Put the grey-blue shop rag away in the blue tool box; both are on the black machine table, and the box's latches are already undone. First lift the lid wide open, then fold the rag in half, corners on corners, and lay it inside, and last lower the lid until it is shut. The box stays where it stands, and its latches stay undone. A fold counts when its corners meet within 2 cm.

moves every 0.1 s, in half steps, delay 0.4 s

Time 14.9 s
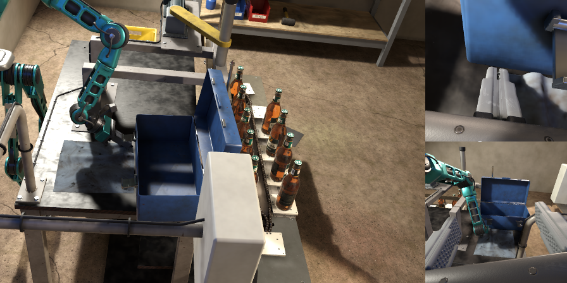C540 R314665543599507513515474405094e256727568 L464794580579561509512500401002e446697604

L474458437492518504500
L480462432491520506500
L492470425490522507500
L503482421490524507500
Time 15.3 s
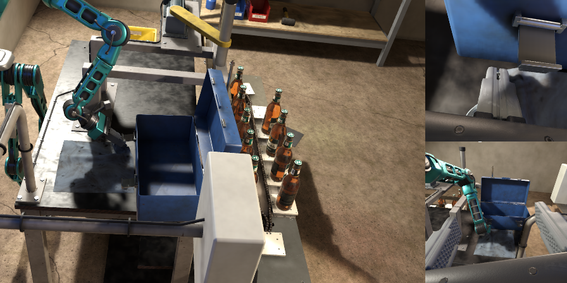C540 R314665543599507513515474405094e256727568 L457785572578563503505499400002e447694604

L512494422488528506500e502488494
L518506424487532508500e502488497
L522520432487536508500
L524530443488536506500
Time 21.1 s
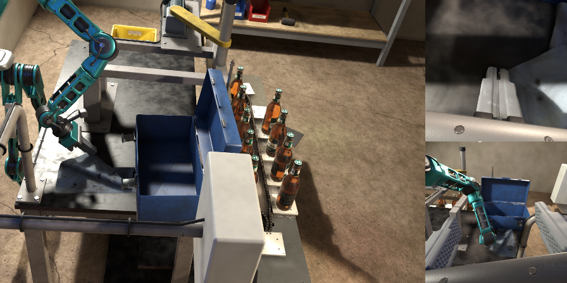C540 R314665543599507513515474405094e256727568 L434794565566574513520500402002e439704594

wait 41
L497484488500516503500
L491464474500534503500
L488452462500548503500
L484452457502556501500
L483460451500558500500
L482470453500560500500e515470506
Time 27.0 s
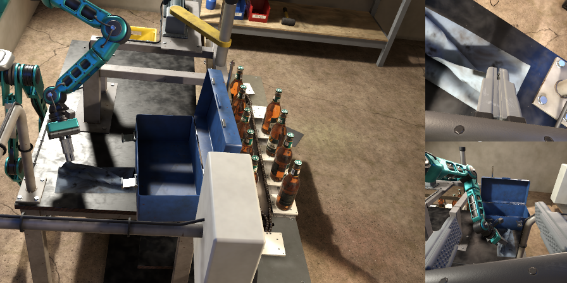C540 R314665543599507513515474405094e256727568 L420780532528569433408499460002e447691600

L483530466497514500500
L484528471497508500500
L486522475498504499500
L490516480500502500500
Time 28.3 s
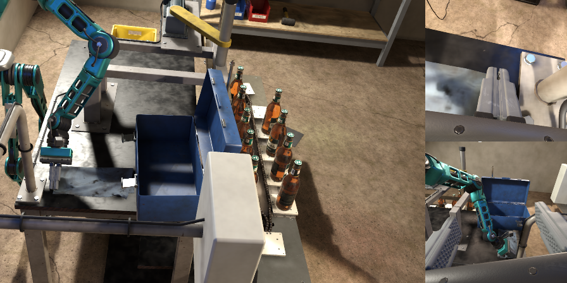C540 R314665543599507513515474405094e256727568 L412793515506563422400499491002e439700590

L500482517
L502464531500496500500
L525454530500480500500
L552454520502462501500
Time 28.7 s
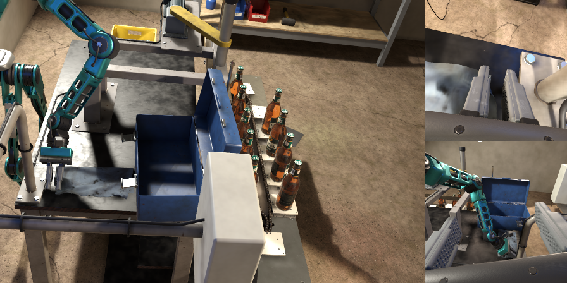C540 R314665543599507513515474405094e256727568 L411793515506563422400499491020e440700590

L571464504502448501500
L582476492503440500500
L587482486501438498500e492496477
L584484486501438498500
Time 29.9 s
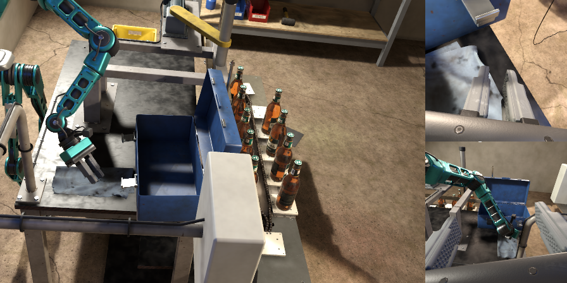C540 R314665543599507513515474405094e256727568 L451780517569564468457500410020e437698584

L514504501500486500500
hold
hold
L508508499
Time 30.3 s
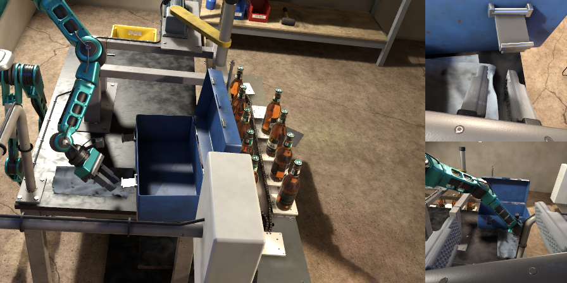C540 R314665543599507513515474405094e256727568 L462784517576565493491500400023e429703577

L513518499
L513522499498500499500
L512522497
L514522498
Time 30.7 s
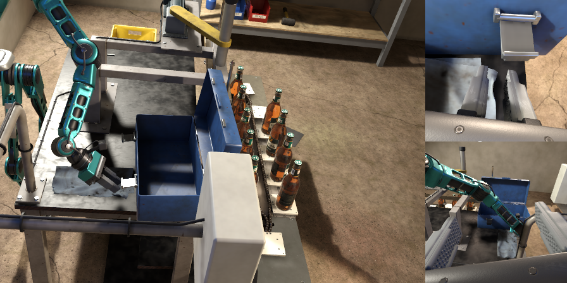C540 R314665543599507513515474405094e256727568 L463785517576565496495500400023e428703576

L513522499
L513520499
L511518498
hold
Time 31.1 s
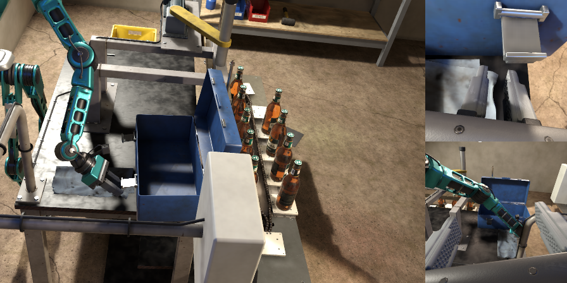C540 R314665543599507513515474405094e256727568 L466789517577564496495500400023e424707575

L502504501
L502502501500502500477
L500502500
hold
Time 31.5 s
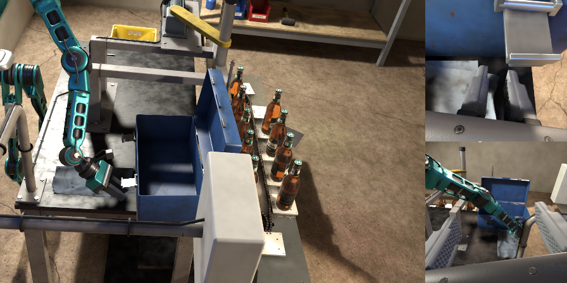C540 R314665543599507513515474405094e256727568 L469793517577564496495500400023e420710574

hold
hold
hold
hold
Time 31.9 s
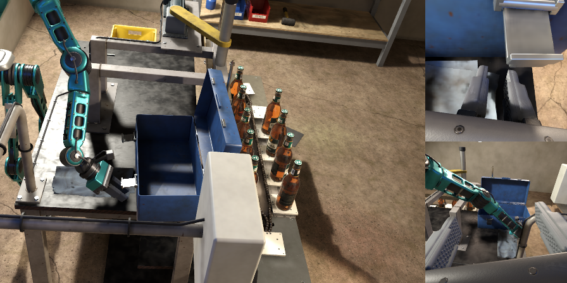C540 R314665543599507513515474405094e256727568 L469793517577564495494500400017e420710574

hold
L503488512500494500500
L507476527500490500500
L512476538500488500500
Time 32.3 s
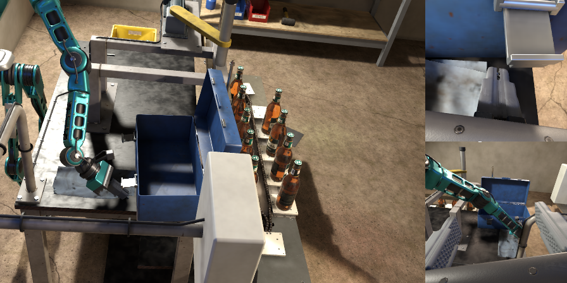C540 R314665543599507513515474405094e256727568 L469793517577564495494500400002e420710574

L510486541500484500500e527482517
L510500534500484497500e505496503
L511510523501484496500
L508518506501488496500
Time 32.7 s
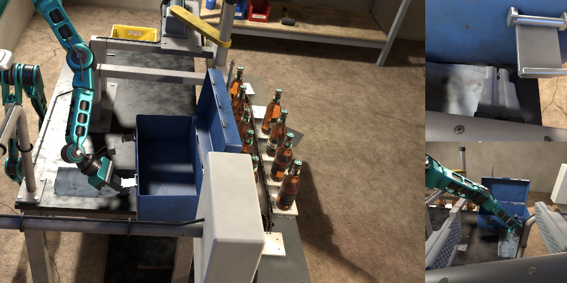C540 R314665543599507513515474405094e256727568 L470790521577564499499500400002e425707576

L503520492500494497500
hold
L501506498500498500500
L503500500
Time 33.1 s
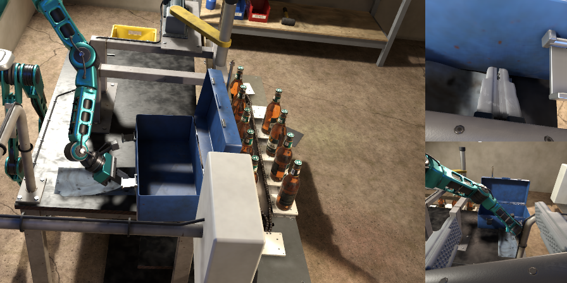C540 R314665543599507513515474405094e256727568 L473791527578562509511500401002e424708576

hold
hold
L492498497502498501500
L485496497502496501500
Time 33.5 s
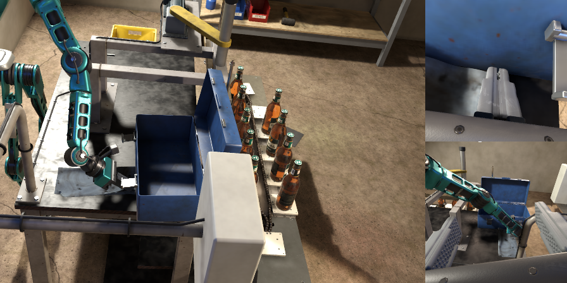C540 R314665543599507513515474405094e256727568 L473793526578562510513499401002e420710575

hold
L496500499500498500500
hold
hold
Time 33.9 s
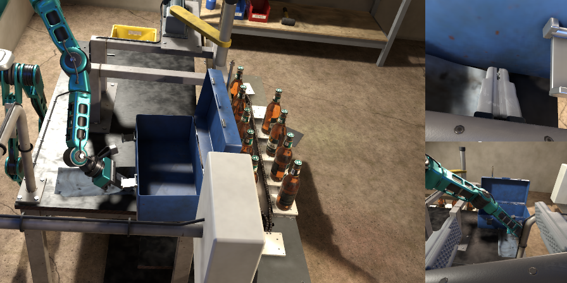C540 R314665543599507513515474405094e256727568 L471792525578562511514500401002e420710574

L500500500500500500518
hold
hold
hold
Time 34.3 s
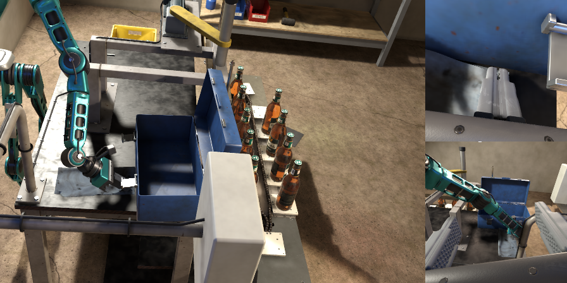C540 R314665543599507513515474405094e256727568 L471792525578562512515500401002e419710574

hold
hold
hold
L491488499
L474472496
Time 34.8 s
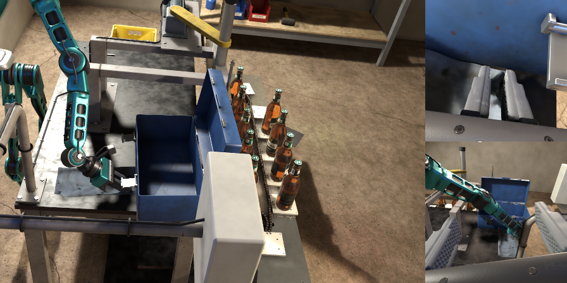C540 R314665543599507513515474405094e256727568 L471792525578562512515500401020e419710574

L457460491500510500500
L444456489502524501500
L441460490500538503500
L443472491501550506500
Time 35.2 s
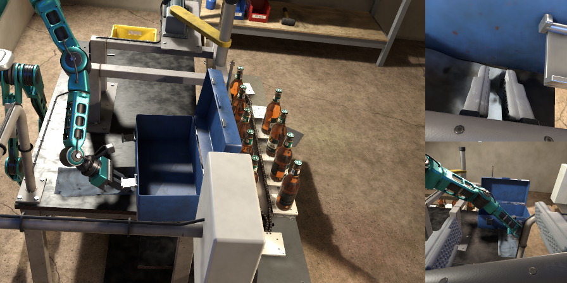C540 R314665543599507513515474405094e256727568 L469791525578562512515500401020e420709574

L443480491501558506500
L443484491502560504500e538466532
L441486490502560504500
L441492490504560505500
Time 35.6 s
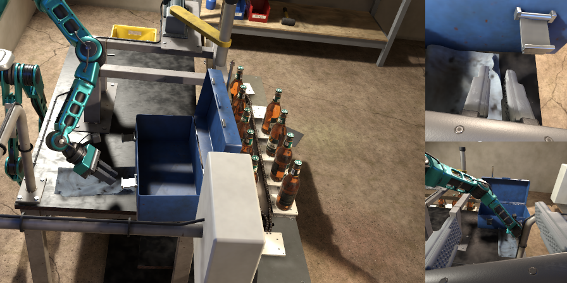C540 R314665543599507513515474405094e256727568 L457782523577563495493500400020e431702579

L441500490505560506503
L441506487505560506500
L441512487505560506504
L441516487506560505500
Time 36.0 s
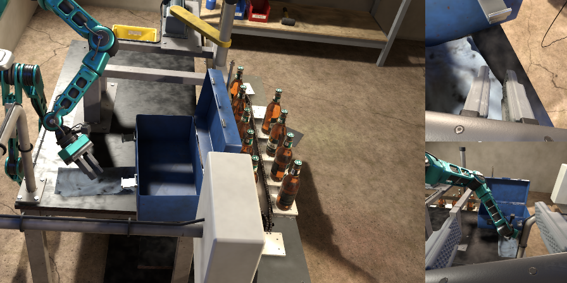C540 R314665543599507513515474405094e256727568 L442778521563566459444501417020e441694588

L444518489506556505500
L449516493506552505500
L457514494505542503500
L469510495503530502503
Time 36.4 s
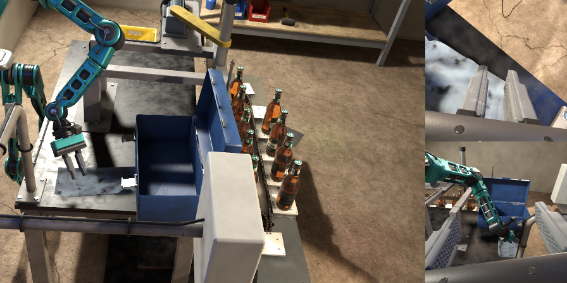C540 R314665543599507513515474405094e256727568 L429780518536571439413501451024e444691593

L481506496502518501500
L493502500502508501500
hold
hold
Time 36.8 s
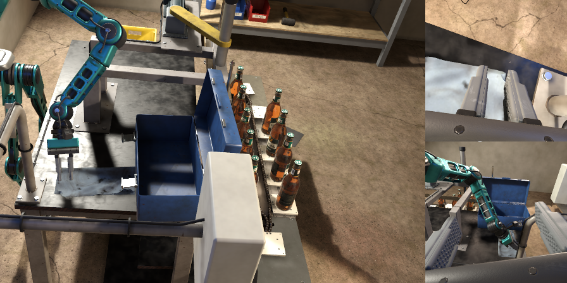C540 R314665543599507513515474405094e256727568 L420783516513574434402500481027e445690593

hold
L499514487
L499528474
L500534473e478520469
L501534478
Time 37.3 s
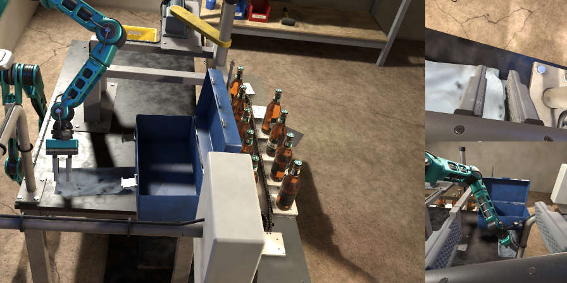C540 R314665543599507513515474405094e256727568 L419784516510574434401500484027e445690593

L501528486
L499520492
L499510494
hold
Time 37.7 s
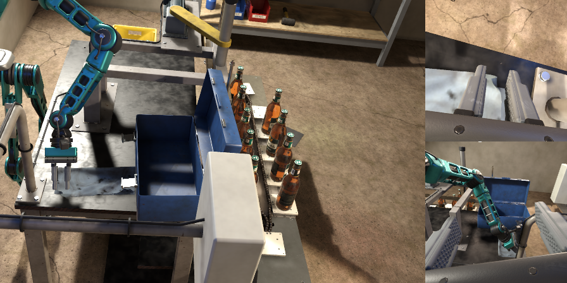C540 R314665543599507513515474405094e256727568 L419790511510574434401500484027e440694588

hold
L500500500500500500473
hold
hold
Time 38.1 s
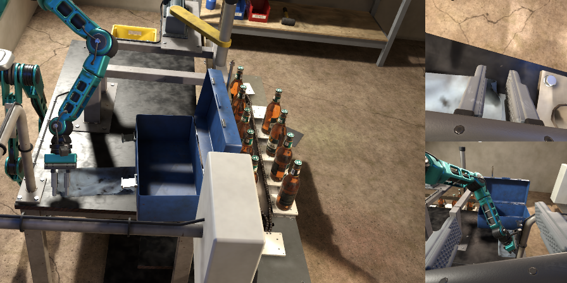C540 R314665543599507513515474405094e256727568 L419793510511574434401500484027e439696586

hold
hold
hold
hold
hold
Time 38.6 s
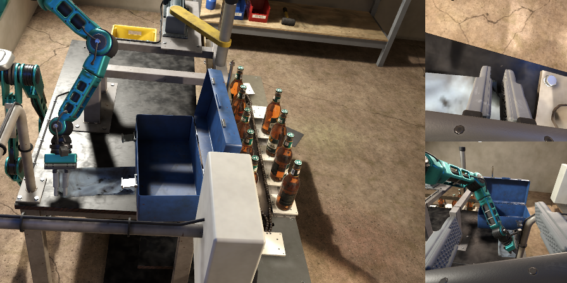C540 R314665543599507513515474405094e256727568 L419793510511574434401500484007e439696586

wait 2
L495492506491506499500
L490482515482514497500
L486482519481516499500
L483486520483518500500
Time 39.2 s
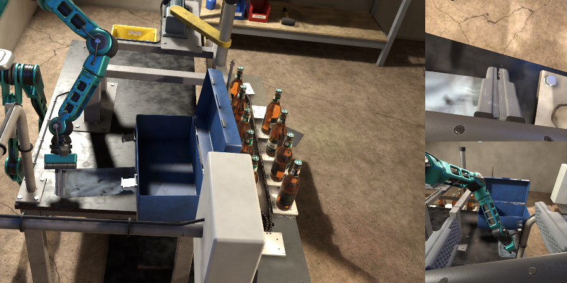C540 R314665543599507513515474405094e256727568 L418793510511574434401500484002e439696586

L483496513483516500500
L485506504487514501500
L487514493493510500500
L493514490496506499500
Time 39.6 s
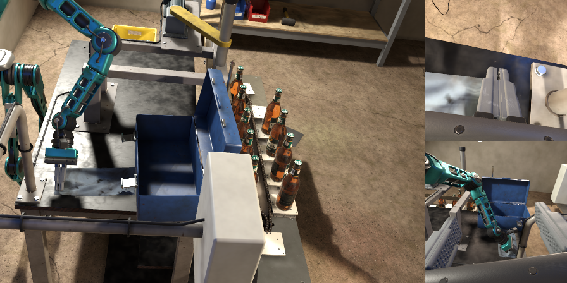C540 R314665543599507513515474405094e256727568 L415790514503565424400500496002e442698594

L497508493
L500502497
hold
hold
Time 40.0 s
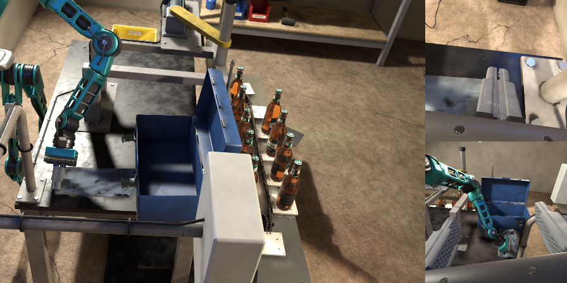C540 R314665543599507513515474405094e256727568 L413792513497560420400500503002e441702595

L500500500500500500512
hold
hold
hold
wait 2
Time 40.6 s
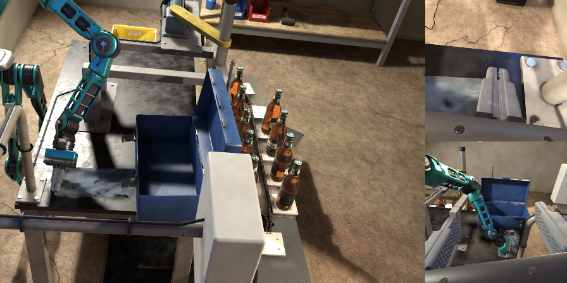C540 R314665543599507513515474405094e256727568 L413793513497560420400500503002e440702595

L500500497500504500500
L500500490503512500500
L497502488503514500500
L490502490500512500500
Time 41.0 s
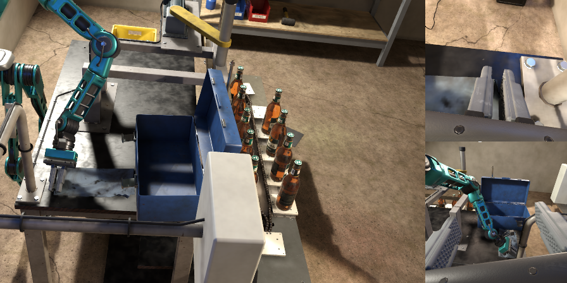C540 R314665543599507513515474405094e256727568 L413793513497560420400500503014e440702595

L482502497500510500500
L482500497500510500500
L487500498500508500500
L494500501
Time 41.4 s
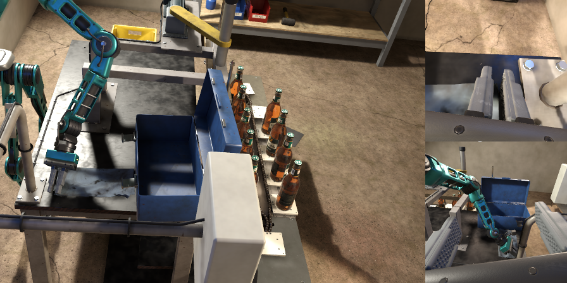C540 R314665543599507513515474405094e256727568 L412793511490560421401500512014e440702595

L499488504500498500500
L505466511500490500500
L519456514500478500500
L543462516502460501500
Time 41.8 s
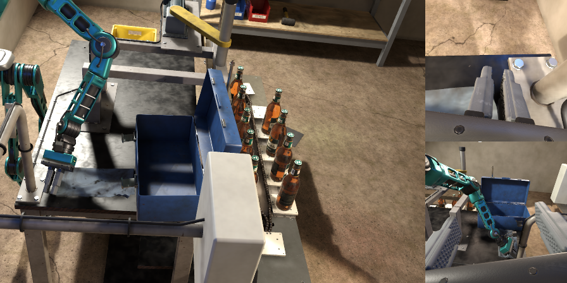C540 R314665543599507513515474405094e256727568 L409793510486561422402500517014e440703594

L561472514503448502500
L570478516504442501500
L572478517503440500500
L570478519503440500500e501490491
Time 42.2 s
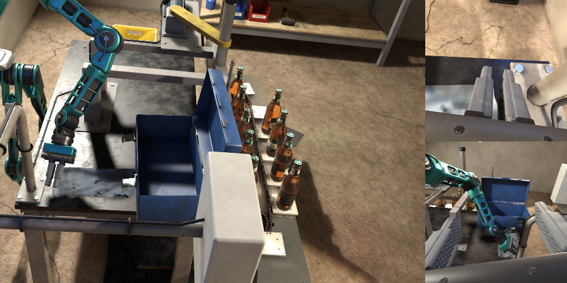C540 R314665543599507513515474405094e256727568 L414785513500561421400500500014e444696596

L572482517504440501503
L569486513503440502500
L569494510502438501500
L568502505501440498500
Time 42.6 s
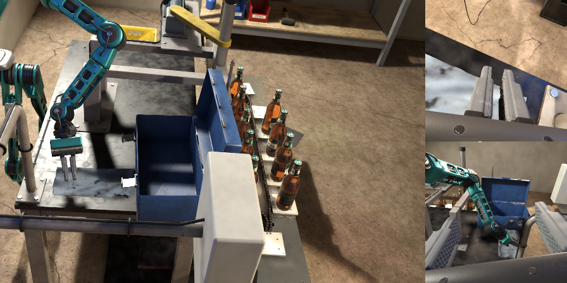C540 R314665543599507513515474405094e256727568 L430780517534563430410500456014e445694596

L567510499501440498504
L565516495500440500500
L559520493500442500500
L553518494500448500500
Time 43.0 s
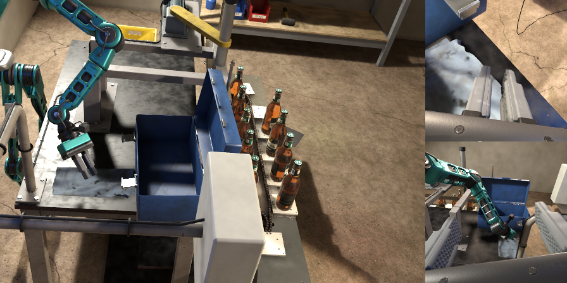C540 R314665543599507513515474405094e256727568 L445778519561564453439500421017e442695592

L544514497500456500503
L531510498498468499500
L517506497498482499500
L507502500
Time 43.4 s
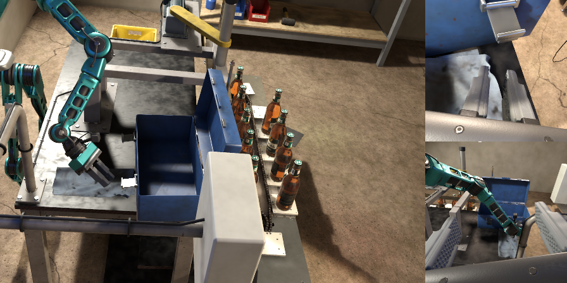C540 R314665543599507513515474405094e256727568 L458782518575564484479501402021e434702583

hold
hold
hold
L506510499
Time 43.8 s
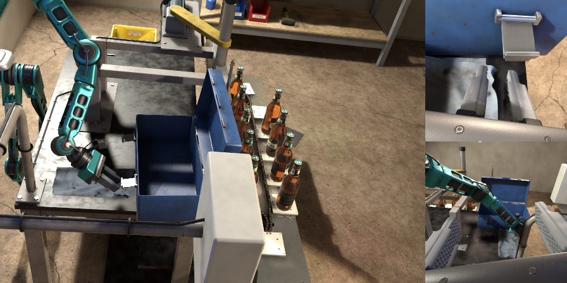C540 R314665543599507513515474405094e256727568 L463784518577564496495500400024e429705579

L511518498
L512522497
L512522497
L512522497
L512522497
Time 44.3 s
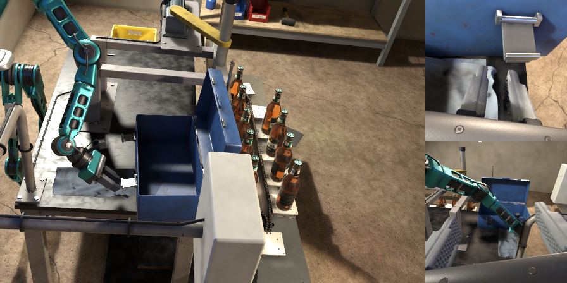C540 R314665543599507513515474405094e256727568 L464785518577564496494500400024e428706578

L510520497
L510518497
hold
L502504501
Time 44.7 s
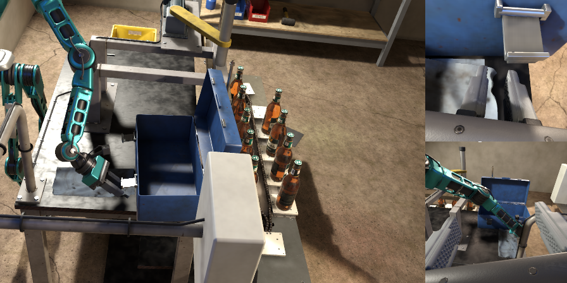C540 R314665543599507513515474405094e256727568 L467790517577564496494500400024e423709576

L502500501
hold
L500500500502500501476
hold
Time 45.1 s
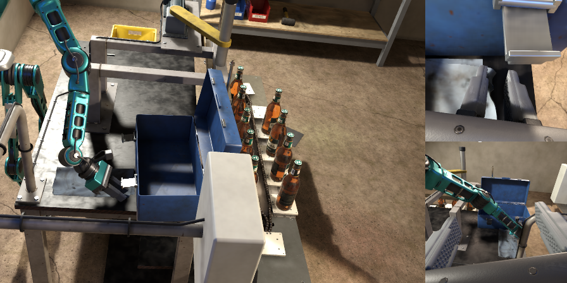C540 R314665543599507513515474405094e256727568 L468793516577564496494500400024e420711575

hold
hold
hold
hold
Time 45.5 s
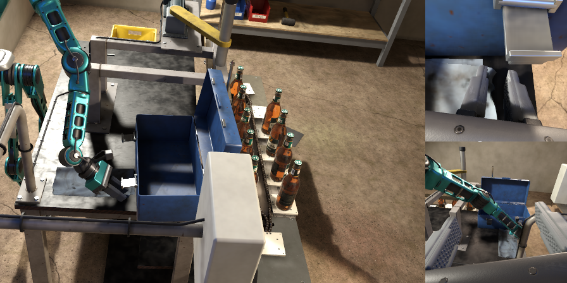C540 R314665543599507513515474405094e256727568 L468793517576564496494501400018e420711575

hold
hold
L501490508498498499500
L502480521
